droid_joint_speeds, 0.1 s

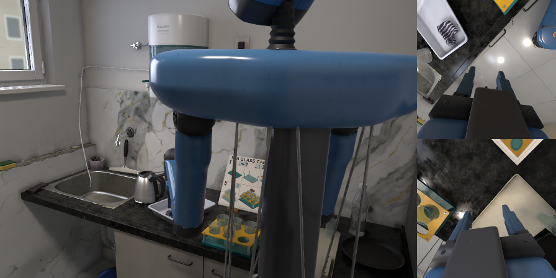R joints 10 11 92 6 -91 -25, 547 -273 132, 23 7 -97, 27 -96 0, 70. L joints 7 5 116 0 -104 -99, 503 269 226, 30 4 -95, -96 4 -29, 50. Torso joints 817. Base. Camera -789 300 810, 96 -14 -23, -14 -99 2

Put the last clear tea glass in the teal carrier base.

[0.59, 0.02, -0.04, 0.16, 0.05, -0.50, 0.26, -0.01, 0.00, 0.00, 0.00, 0.00, 0.00, 0.47, 0.000, 0.000, 0.000, 0.00]
